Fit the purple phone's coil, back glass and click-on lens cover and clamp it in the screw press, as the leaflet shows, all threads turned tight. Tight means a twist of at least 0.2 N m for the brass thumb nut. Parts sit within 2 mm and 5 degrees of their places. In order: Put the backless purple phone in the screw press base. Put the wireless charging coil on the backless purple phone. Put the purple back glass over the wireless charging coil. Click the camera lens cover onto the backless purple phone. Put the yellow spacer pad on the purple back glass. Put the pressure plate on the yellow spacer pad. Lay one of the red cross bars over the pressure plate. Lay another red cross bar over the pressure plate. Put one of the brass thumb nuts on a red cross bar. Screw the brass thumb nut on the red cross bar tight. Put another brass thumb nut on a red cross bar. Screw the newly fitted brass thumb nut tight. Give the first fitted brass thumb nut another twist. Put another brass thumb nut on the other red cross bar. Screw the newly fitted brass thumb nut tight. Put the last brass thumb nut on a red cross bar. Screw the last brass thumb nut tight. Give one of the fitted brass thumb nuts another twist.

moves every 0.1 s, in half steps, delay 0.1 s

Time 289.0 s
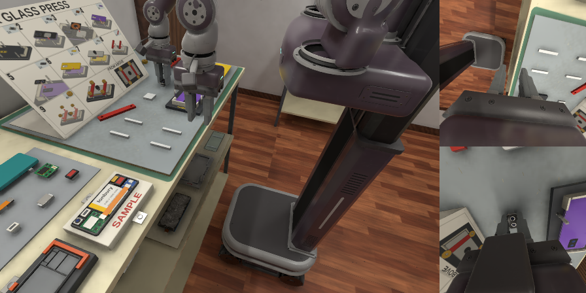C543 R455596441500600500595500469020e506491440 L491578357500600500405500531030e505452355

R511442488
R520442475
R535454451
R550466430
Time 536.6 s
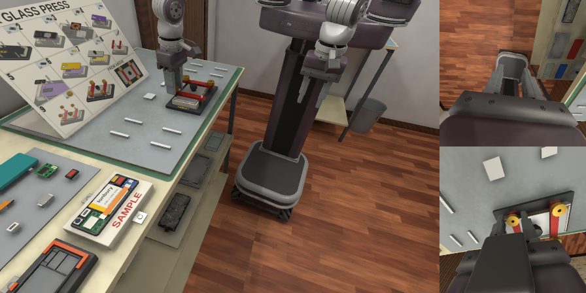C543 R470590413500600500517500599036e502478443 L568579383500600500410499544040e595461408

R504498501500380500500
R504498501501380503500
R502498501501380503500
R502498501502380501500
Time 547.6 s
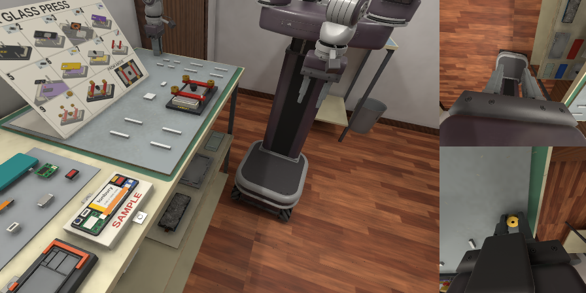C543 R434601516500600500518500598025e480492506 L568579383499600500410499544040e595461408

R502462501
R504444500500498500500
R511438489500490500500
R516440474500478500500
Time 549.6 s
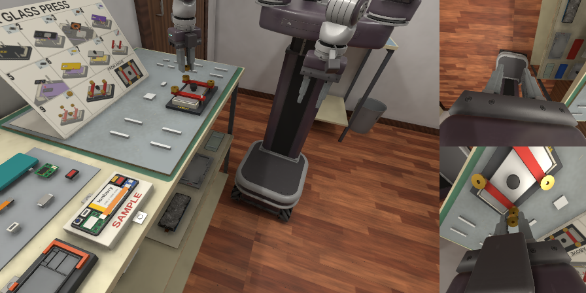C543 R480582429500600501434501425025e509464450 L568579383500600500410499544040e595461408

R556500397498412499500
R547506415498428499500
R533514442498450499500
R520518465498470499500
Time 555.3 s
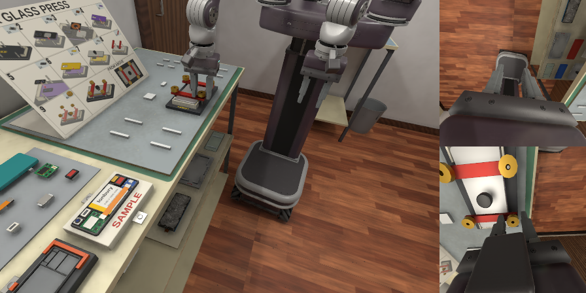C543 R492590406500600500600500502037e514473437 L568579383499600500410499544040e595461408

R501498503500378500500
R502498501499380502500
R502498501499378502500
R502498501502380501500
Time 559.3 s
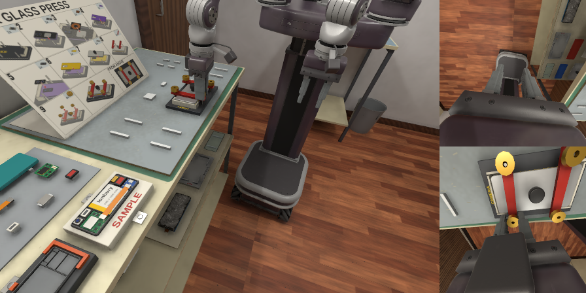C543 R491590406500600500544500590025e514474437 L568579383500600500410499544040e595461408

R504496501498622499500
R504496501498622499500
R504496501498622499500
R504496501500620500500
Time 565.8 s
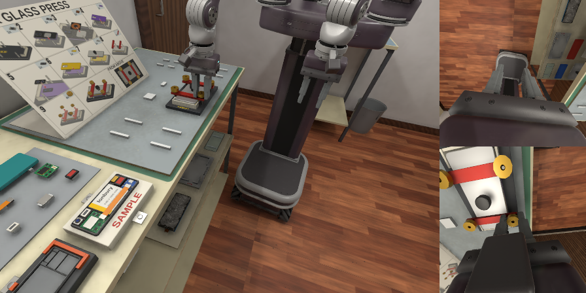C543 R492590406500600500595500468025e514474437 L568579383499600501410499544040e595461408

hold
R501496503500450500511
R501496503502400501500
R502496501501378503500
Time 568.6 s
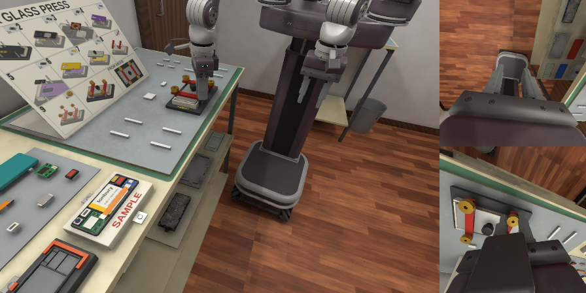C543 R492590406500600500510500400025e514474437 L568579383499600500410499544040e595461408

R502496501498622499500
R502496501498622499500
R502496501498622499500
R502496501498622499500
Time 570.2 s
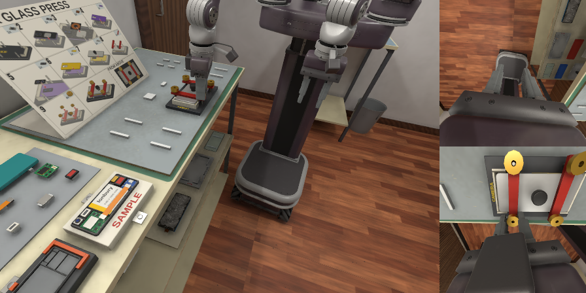C543 R492590406500600501534499594025e514474437 L568579383499600500410499544040e595461408

R502496501498622499500
R502496501498620499500
R502496501498620499500
R502496501498622499500
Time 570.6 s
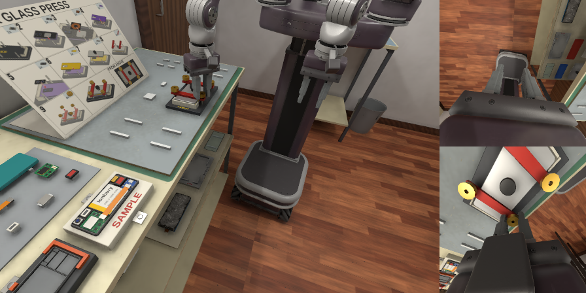C543 R492590406500600500595499532025e514474437 L568579383499600500410499544040e595461408

R502496501500614500500
R502496501500572500500
hold
hold
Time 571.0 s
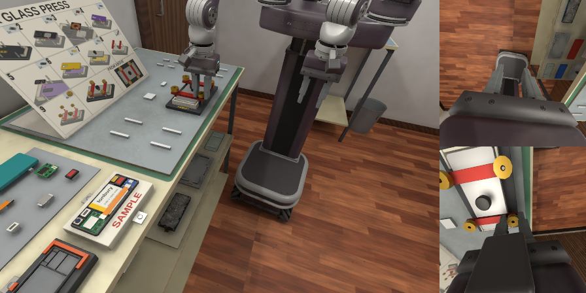C543 R492590406500600500595500468025e514474437 L568579383499600500410499544040e595461408

hold
R502496501499450502511
R502496501499400502500
R502496501500380500500
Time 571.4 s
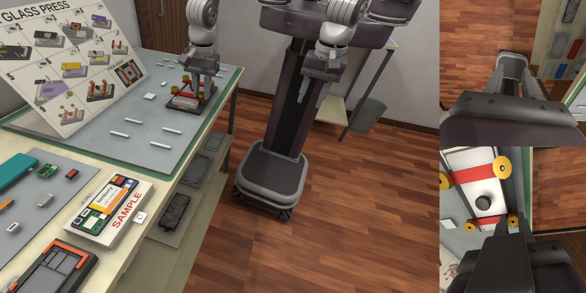C543 R492590406500600500600500491036e514474437 L568579383499600500410499544040e595461408

R501498503502378501500
R501498503501380503500
R504498501500378500500
R504498501500378500500
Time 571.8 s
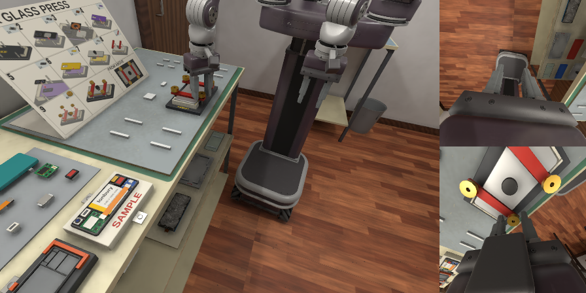C543 R491590406500600500577500564036e514474437 L568579383499600500410499544040e595461408

R502498501500378500500
R501498503501380503500
R501498503501378503500
R502498501502378501500
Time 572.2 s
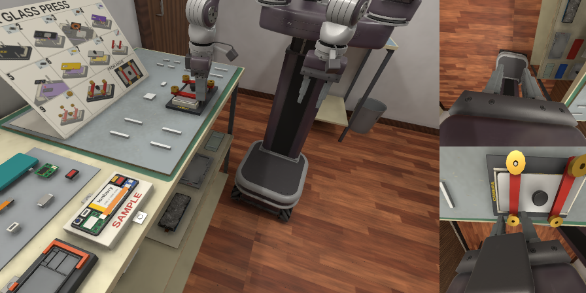C543 R492590406500600500487500599036e514473437 L568579383499600500410499544040e595461408

R502498501500378500500
R502498501500380500500
R502498501501380503500
R502498501501380503500
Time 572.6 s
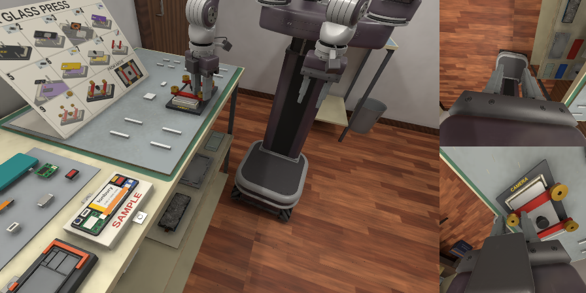C543 R491590406500600500414500551036e514474437 L568579383499600500410499544040e595461408

R504498501502378501500
R502498501500378500500
R502498501500380500500
R501498503501380503500
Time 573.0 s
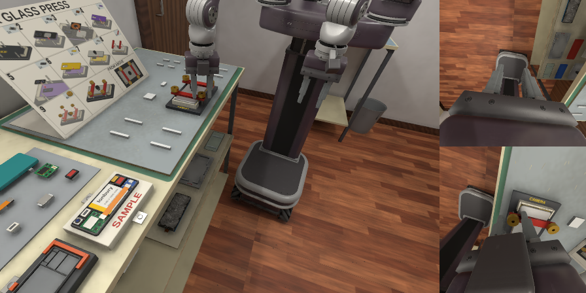C543 R492590406500600500403500475036e514474437 L568579383499600500410499544040e595461408

R501498503501380503500
R504498501500380500500
R502498501500378500500
R502498501499378502500
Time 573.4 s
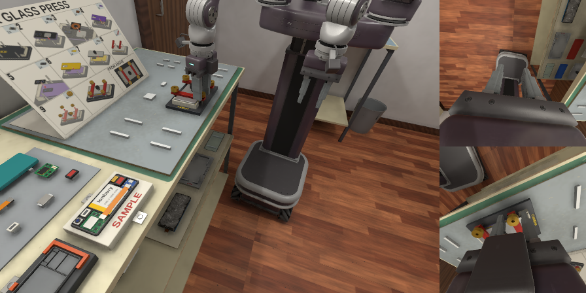C543 R492590406501600500469500405036e514474437 L568579383499600500410499544040e595461408

R501498503499396502464
R501498503500478500500
R502498501500568500500
R502498501500612500500
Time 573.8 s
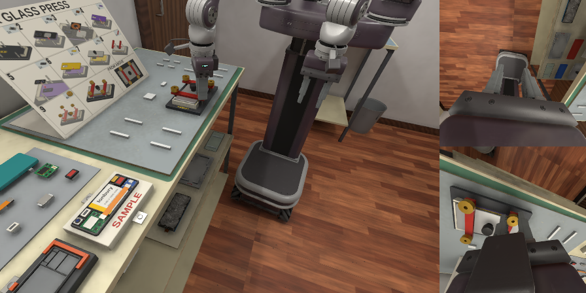C543 R492590406500600500509500400024e514474437 L568579383499600501410499544040e595461408

R502496501500620500500
R502496501498622499500
R502496501498620499500
R502496501498622499500
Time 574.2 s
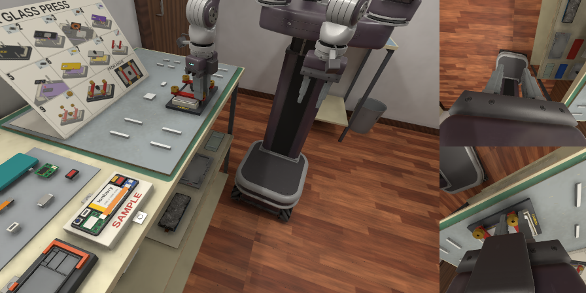C543 R492590406500600500428500430024e514474437 L568579383500600501410499544040e595461408

R502496501498622499500
R502496501498620499500
R502496501498620499500
R502496501498620499500
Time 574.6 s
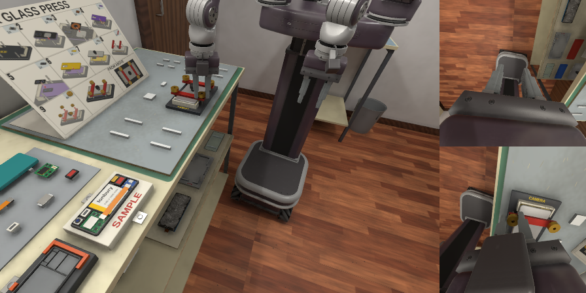C543 R492590406500600500401500512024e514474437 L568579383499600500410499544040e595461408

R502496501498622499500
R502496501498622499500
R502496501498622499500
R502496501496620499500
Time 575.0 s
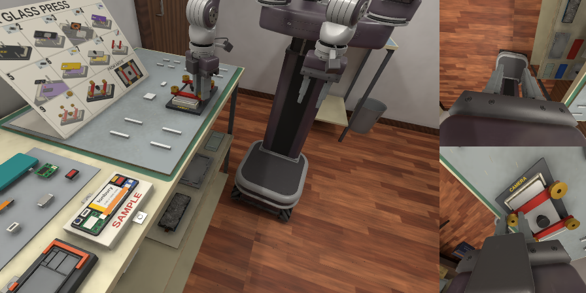C543 R492590406500600501448499585024e514474437 L568579383499600500410499544040e595461408

R502496501496622499500
R502496501498622499500
R502496501498620499500
R502496501498622499500
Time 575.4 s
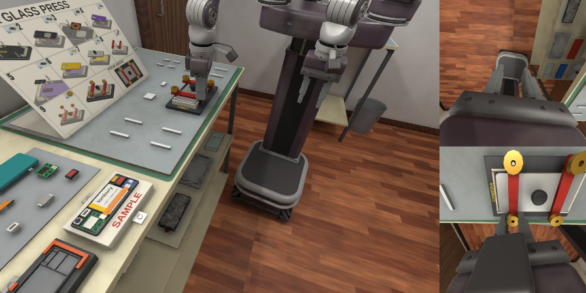C543 R492590406500600501523499597024e514474437 L568579383499600500410499544040e595461408

R502496501498622499500
R502496501497620501500
R502496501497620501500
R502496501497620501500
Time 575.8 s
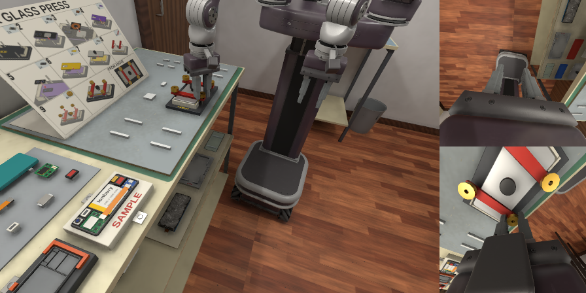C543 R492590406500600501591499542024e514474437 L568579383499600500410499544040e595461408

R502496501498612499500
R502496501498572499500
hold
R502498501500494500500
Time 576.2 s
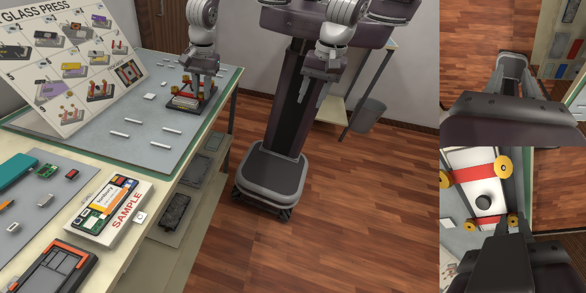C543 R492590406500600500595500469024e514474437 L568579383499600500410499544040e595461408

hold
hold
hold
hold
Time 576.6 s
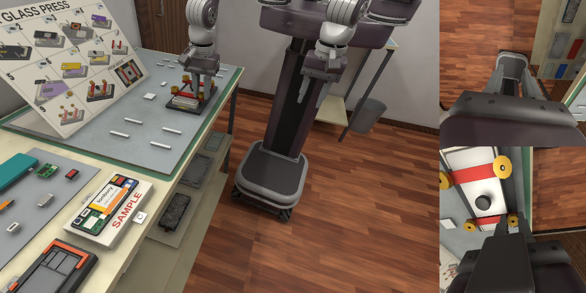C543 R492590406500600500596500472024e514474437 L568579383499600500410499544040e595461408

R502498501500500500512
R504498501499492502500
R504498501499452502500
R504498501501408503500
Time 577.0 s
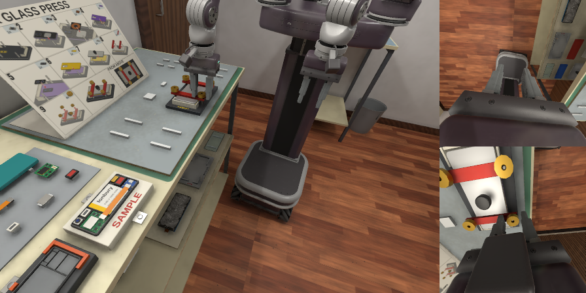C543 R492590406500600500599500486036e514474437 L568579383499600500410499544040e595461408

R501498503502386501500
R501498503500382500500
R502498501500382500500
R502498501500390500464
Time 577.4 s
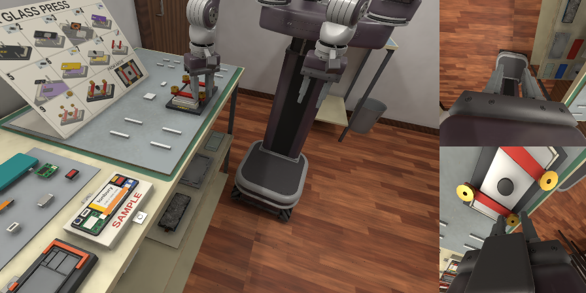C543 R492590406500600500575500566036e514474437 L568579383499600500410499544040e595461408

R502498501500430500500
R502498501499474502500
hold
R502498501500506500500
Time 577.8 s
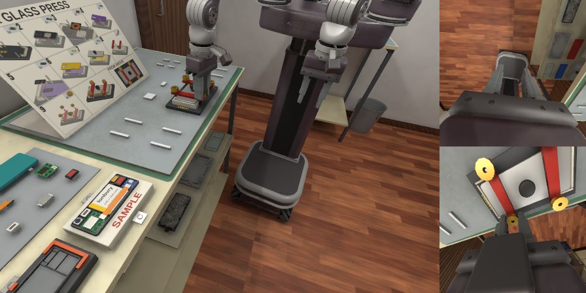C543 R492590406500600500551500586025e514474437 L568579383499600500410499544040e595461408

R502498501500536500500
R501498503500566500500
R502498501500584500500
R504498501500580500500
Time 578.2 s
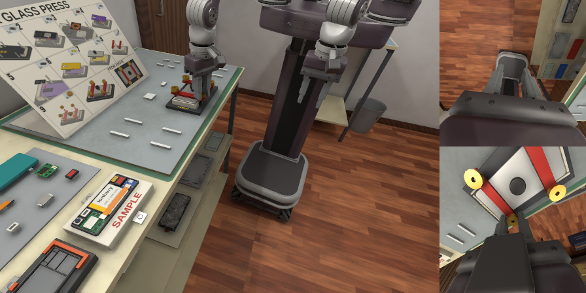C543 R492590406500600500581500559025e514474437 L568579383499600500410499544040e595461408

R504498501500552500500
hold
hold
hold
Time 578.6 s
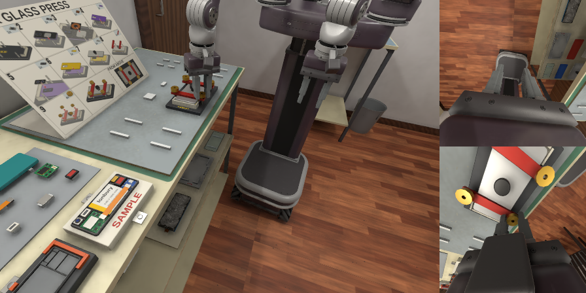C543 R492590406500600500592500540025e514474437 L568579383500600500410499544040e595461408

R503498503499504502512
hold
R503498503500502500500
R500496500
R500492500
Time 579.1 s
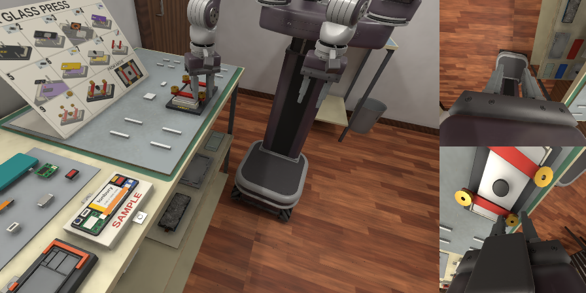C543 R492590406500600500592500539037e514474437 L568579383499600500410499544040e595461408

R502486501
R499480504500490500500
R492474505500472500500
R480476507500450500500
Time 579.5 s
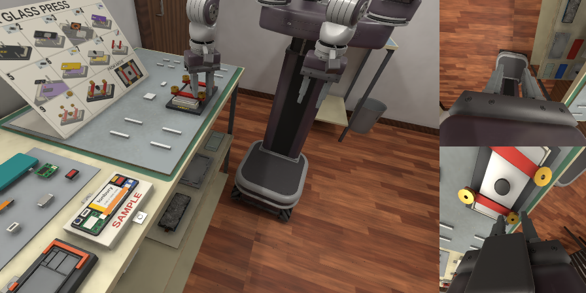C543 R491587406500600500590500544037e515471438 L568579383499600501410499544040e595461408

R468486511499424502500
R461494513499406502500
R459496517502398501500
R459498517502396501500
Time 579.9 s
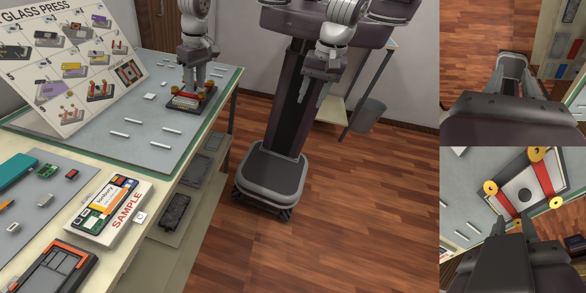C543 R484585408500600499551500586037e510471441 L568579383499600500410499544040e595461408

R460498515502396501500
R458498514499396502500
R460498515499398502500
R465502514501410503500
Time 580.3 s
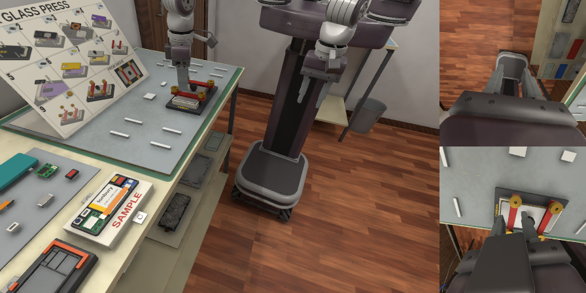C543 R476585411501600500486501599037e507473443 L568579383499600500410499544040e595461408

R472506511501430503500
R485514507502454501500
R494518504500478500500
R501518503
